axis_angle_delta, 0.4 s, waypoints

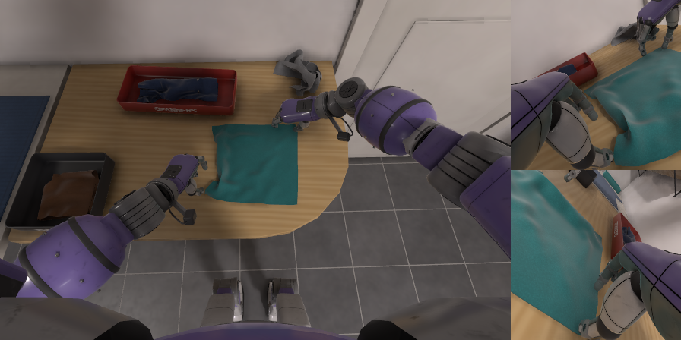R 502 -91 20, 22 15 -96, 9 98 18, 29, tips 15 16 124, 15 77 125, 7 44 74, -10 40 66. L 329 135 47, 17 -22 -96, -97 11 -20, 28, tips 15 -17 124, 15 -76 125, 6 -44 74, -10 -40 66. Base. Head 0 66. Camera 88 0 639, 41 0 -91, 0 -100 0

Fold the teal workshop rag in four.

right position: -0.2 0.2 -0.5; rotation: 0.93 0.36 0.11 0.7; gripper: 2.7; thumb: 0.5 0.2 0.1; index: 0.0 0.0 0.0; middle: 0.0 0.0 0.0; ring: 0.0 0.0 0.0
left position: -0.6 -0.1 -1.0; rotation: -0.16 -0.16 0.97 3.1; gripper: 2.8; thumb: 0.0 0.1 0.0; index: -0.1 0.1 0.0; middle: 0.0 0.1 0.0; ring: 0.0 0.0 -0.1
base: 0.0 0.0 0.0
head: 0.0 -0.1
